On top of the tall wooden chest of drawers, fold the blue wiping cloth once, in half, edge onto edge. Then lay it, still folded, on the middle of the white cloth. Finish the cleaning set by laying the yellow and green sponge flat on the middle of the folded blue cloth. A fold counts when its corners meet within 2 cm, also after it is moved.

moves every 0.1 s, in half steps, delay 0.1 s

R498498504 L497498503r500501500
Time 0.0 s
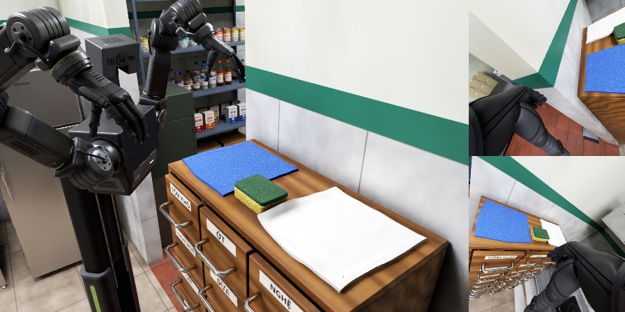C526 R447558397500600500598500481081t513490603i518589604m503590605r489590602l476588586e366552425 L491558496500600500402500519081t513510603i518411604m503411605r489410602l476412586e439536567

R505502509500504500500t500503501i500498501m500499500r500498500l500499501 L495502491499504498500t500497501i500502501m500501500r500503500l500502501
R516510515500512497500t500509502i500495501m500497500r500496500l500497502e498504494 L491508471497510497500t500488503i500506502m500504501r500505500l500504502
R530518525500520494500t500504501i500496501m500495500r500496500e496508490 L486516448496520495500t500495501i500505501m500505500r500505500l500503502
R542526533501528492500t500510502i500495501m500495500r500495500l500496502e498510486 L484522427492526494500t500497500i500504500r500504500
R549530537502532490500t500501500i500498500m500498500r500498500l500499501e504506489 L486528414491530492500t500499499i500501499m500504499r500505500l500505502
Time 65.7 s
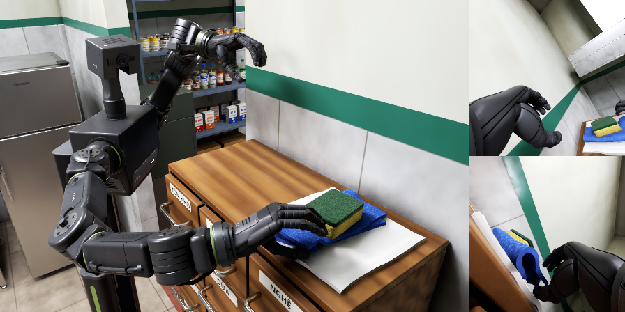C526 R528586355589544493545414525034t513516604i518562605m504563606r490564602l476565592e422610391 L507539434547569444432568526040t513487604i518435605m503434606r489434602l476433592e457552536

Rt500505500i500495500m500494500r500495500l500497500
Ri500495500l500497500
Rt500504500i500495500m500494500r500495500l500496500
Rt500503500i500495500m500494500r500495500l501496500
Rt500503500i500495500m500494500r500495500l501496500
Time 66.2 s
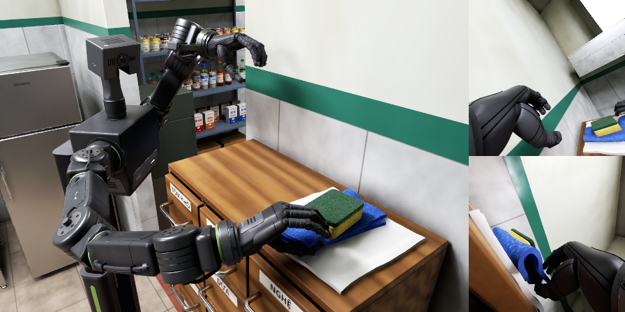C526 R529586356589544493545414525021t513521604i518555605m504555606r490557602l477561592e423610392 L507539434547569444432568526040t513487604i518435605m503434606r489434602l476433592e457552536

Rt500503500i500495500m500494500r500495500l500495500
R498498504t500504500i500494500m500494500r500495500l500495500
Ri500494500m500494500r500495500l500494500
Rt500504500i500494499m500494499r500495500l500494500
Rt500504500i500494500m500494499r500495500l500494500
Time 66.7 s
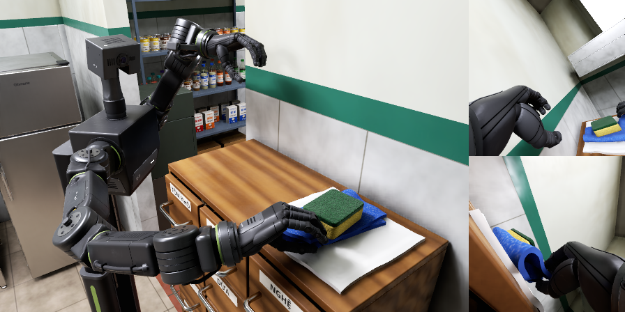C526 R529586356589544493545414526007t513526604i518547605m504545606r490549602l477552592e423610392 L507539434547569444432568526040t513487604i518435605m503434606r489434602l476433592e457552536

Rt499504500i500495500m500494500r500495500l500494500
Rt499505500i500494499r500495500l500494499
Rt500505500i500493498m500496500r500495500l500494499
Rt500507499r500495500l500494500
Rt500504499i499497499m500499499r500495500l500495500
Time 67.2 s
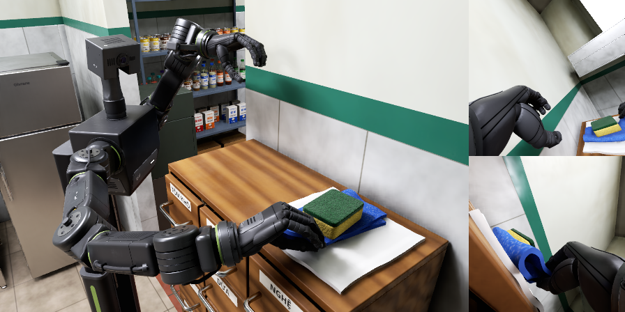C526 R529586356589544493545414525000t513529605i519543606m504539606r490541602l476543592e423610392 L507539434547569444432568526040t513487604i518435605m503434606r489434602l476433592e457552536

Rt501509498i499494498m500498499
Rt501514496i498491497m500497499
Rt501516495i498490496m500496498
hold
R495498504
R494498502i500489496
hold
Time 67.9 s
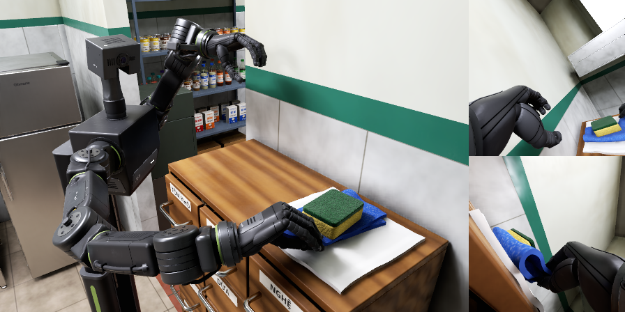C526 R529586355589544493545414526000t512531605i517544606m503536604r490538602l476540592e423610392 L507539434547569444432568526040t513487604i518435605m503434606r489434602l476433592e457552536

R493498504
R493498504
R491498502
hold
R494498502
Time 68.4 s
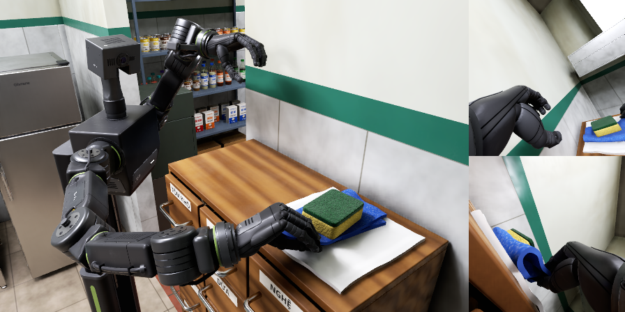C526 R528586355589544493545414525000t512531605i518543606m503536604r490538602l476540592e423610391 L507539434547569444432568527040t513487604i518435605m503434606r489434602l476433592e457552536

R496496501
R496494501
R496490498
R496488498
R494488500
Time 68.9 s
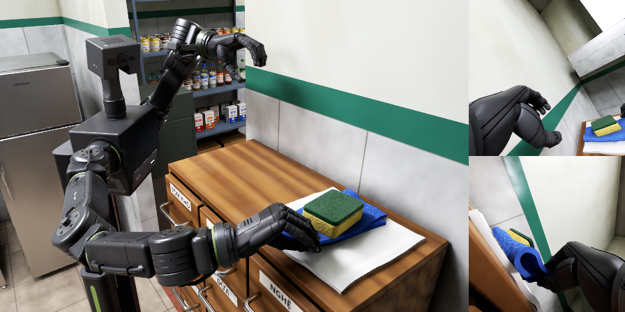C526 R528585354589544493545414525000t512531605i518543606m503536604r490538602l476540592e423610392 L507539434547569444432568526040t513487604i518435605m503434606r489434602l476433592e457552536

R496490501
hold
hold
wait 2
R497492505
R495486507
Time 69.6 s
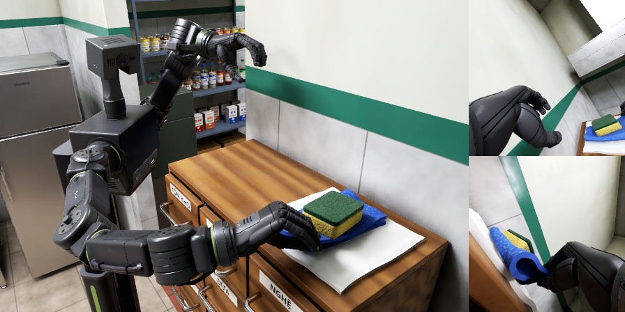C526 R528584354589544493545414525000t512531605i518543606m503536604r490538602l476540592e424609392 L507539434547569444432568526040t513487604i518435605m503434606r489434602l476433592e457552536

R497482508
R497480508
R499484508
R498488507
R498492507
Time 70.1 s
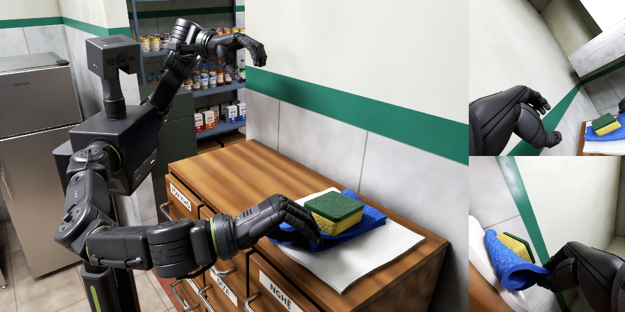C526 R528581354589544493545414525000t512531605i518543606m503536604r490538602l476540592e425608392 L507539434547569444432568526040t513487604i518435605m503434606r489434602l476433592e457552536

R497494505
hold
hold
hold
hold
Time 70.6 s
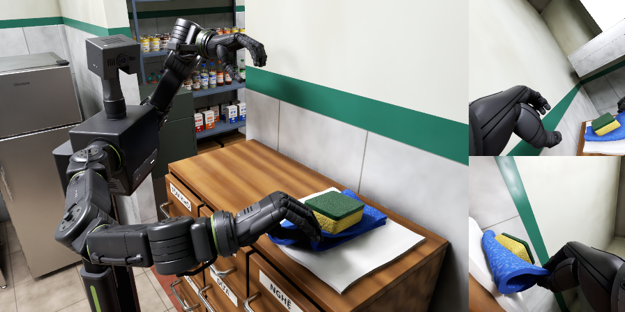C526 R528580354589544493545414525000t512531605i518543606m503536604r490538602l476540592e425607392 L507539434547569444432568526040t513487604i518435605m503434606r489434602l476433592e457552536

hold
R495502504t502518493i499488495m501498499
R494508502t504526488i498483492m501496497
R494510500t504530485i498480491m501494497
R494510500i497481491m500495497r500501500
R494510500t503519491i498489495m500503500r499506501l499505501
R496508501t501500498i500506500m499520504r499516501l498514502
